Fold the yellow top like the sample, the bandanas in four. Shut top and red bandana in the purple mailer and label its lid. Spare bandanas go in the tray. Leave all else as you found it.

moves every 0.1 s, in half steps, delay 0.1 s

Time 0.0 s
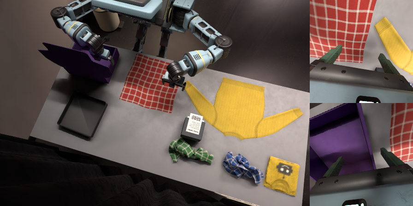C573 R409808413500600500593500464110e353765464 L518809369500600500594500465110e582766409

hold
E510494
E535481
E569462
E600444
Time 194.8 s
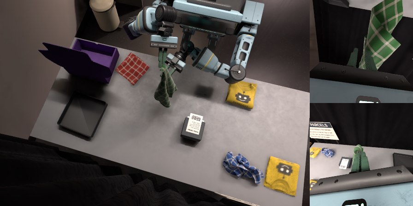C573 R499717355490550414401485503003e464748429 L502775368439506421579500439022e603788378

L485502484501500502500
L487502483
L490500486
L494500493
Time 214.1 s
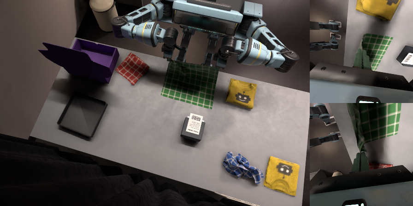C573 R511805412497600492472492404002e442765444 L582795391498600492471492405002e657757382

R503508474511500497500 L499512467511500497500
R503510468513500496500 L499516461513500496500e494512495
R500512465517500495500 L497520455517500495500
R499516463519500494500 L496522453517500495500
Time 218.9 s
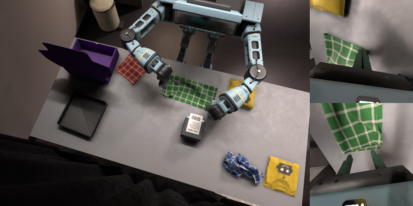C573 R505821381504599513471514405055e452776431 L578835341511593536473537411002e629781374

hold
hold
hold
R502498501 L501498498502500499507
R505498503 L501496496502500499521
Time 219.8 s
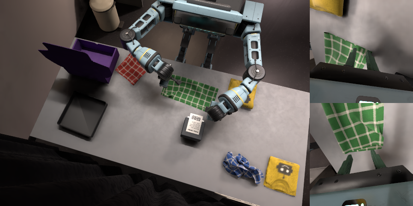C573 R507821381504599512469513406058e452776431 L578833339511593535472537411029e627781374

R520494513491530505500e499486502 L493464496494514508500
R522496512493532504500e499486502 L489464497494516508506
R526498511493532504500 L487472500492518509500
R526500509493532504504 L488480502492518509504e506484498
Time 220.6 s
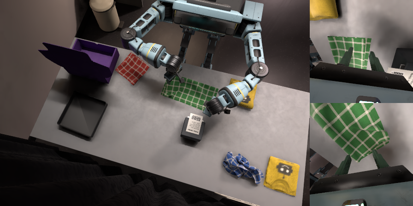C573 R517820386501600500429501429064e454772430 L572823340509597525443525422049e628775374

R526502505496530499500 L478496511497532509500
R526502505496530499500 L474496512498532509504
R526502503494530500500 L472498512498532507500
R526502503494530500503 L472498512496532507503
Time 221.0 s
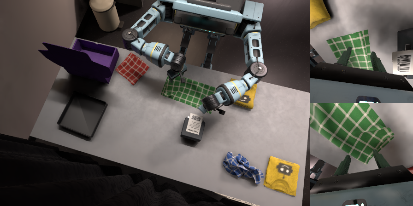C573 R523820386501600496415499448067e456771428 L567822342508598521424519438057e626775374

R528502502496530499500 L472496512497532509500
R530502502496530501500 L471496515498532509504
R530502502496528501500 L469498515498532507500e486494502
R528502502494530500503 L469500514496532507504e484492501
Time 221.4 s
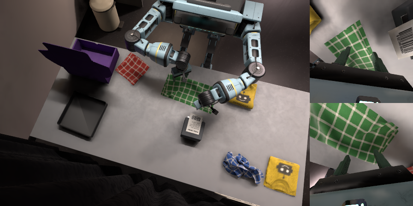C573 R529820387499600493405496468070e460771425 L561822345507598517410513458064e624775374

R528502502494530500500 L469498514497532509500
R529502500496530499500 L469500515497532509504
R531504499496528499500 L469500515498532507500
R531504499496528499504e525490486 L469502515497534505503
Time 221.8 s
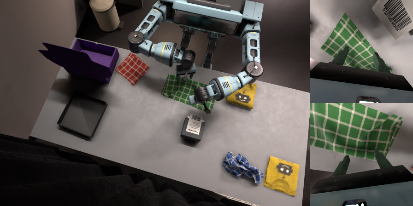C573 R535821387497599489401496490073e465770422 L554822348505599512402507481072e621774374

R531506499495528497500 L469504515495534506500
R531508499495526497500 L469506515495532506500
R530512497495524497500 L469508515495530506500
R532512497495524497500 L468512518497530505504
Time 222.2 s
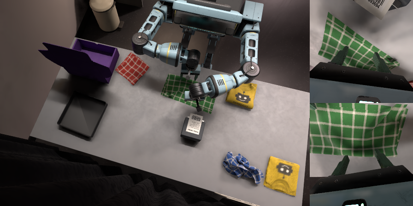C573 R542822387496599486401497511077e470769419 L547823351504600509400503505075e617775375

R529512498495522497500 L470512517497528505500
R525510499498518499503 L477510513497524503500e484498503
R518508497498514499500 L482506510497518503500
R511504497498510499500 L487504506499512502500
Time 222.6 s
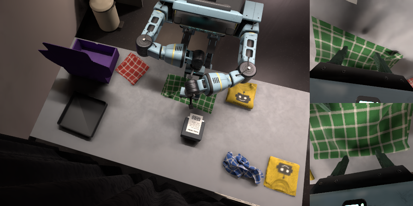C573 R548825386495599484403499526080e476770416 L541825355503600506403501525079e613776375

R506502500 L493504504
hold
R500500500 L500500500
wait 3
R502516499500504500503 L501516502502504499504
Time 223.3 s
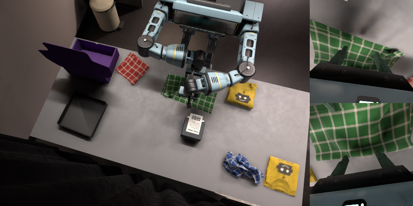C573 R549825386495598483404500529080e478770416 L540825355502600505404500528079e612776375

R505532496500506500506 L502534506502506499507
R507540496499506498500 L504542507504506499500
R505536496499506498500 L504538505504506501500
R504522499500504500500 L501524504
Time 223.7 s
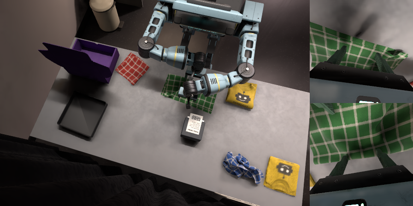C573 R550831385495598483405500532086e478773415 L540831356503600507405500532086e612779375

R502508499 L501508502500502500500
hold
hold
hold
R500504500 L500504500
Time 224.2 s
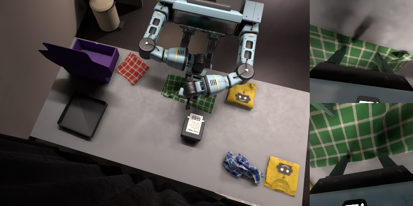C573 R550834385494598483406500534086e479775415 L541834357503600508406500534086e612781375

R500508500 L500510500
R499512498 L500514500
R499512498 L501514502
R499510498 L501514502
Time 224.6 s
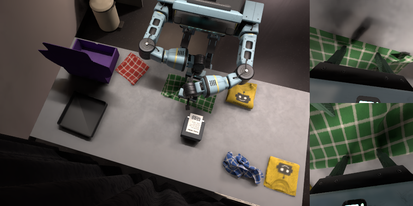C573 R550835385495598483406501534086e479776415 L541836357503600508406500534086e612782375

hold
L500510500
R499506498
L501508502
R499506498500500500495 L501508502502500501495
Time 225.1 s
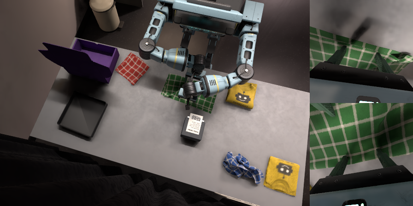C573 R550835385495598483406501534086e479776415 L541836357503600507406500534086e612783375

L500506500
hold
R500504500 L500508500
R500504500499500498495 L500508500502500499496
R499506498
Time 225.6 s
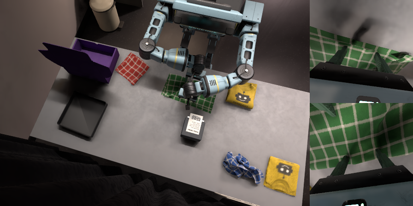C573 R550836385494598484406500534081e479776415 L541836357503600508406500534081e612783375

R499506498499500498496 L498506501501500502495
hold
R501506498500500500495 L500508500502500499495
hold
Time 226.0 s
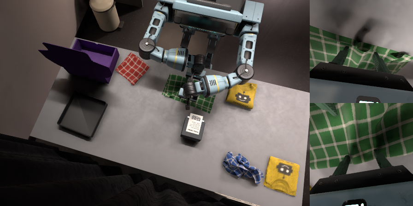C573 R550836385494598483406500534072e479776415 L541836357503600507406500533072e612783375

R500504500499500498496 L500508500501500502496
R500504500 L500508500501500502500
R499506498499500498495 L500506500502500499495
hold
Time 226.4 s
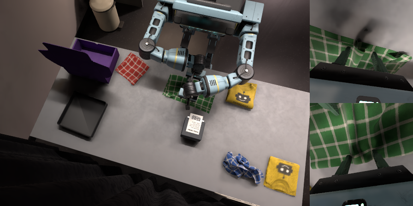C573 R550836385494598483406500534064e479776415 L541836357503600507406500533064e612783375

R499506498500500500496 L500508500501500502496
hold
R502504499499500498495 L500508500502500499495
hold
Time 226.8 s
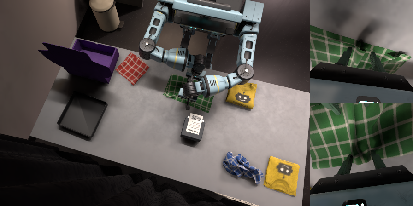C573 R550836385494598484406500534055e479776415 L541836357502600507406500533055e612783375

R499506498499500498496 L500506500500500500495
hold
R501506498500500500495 L500508500502500501496
hold
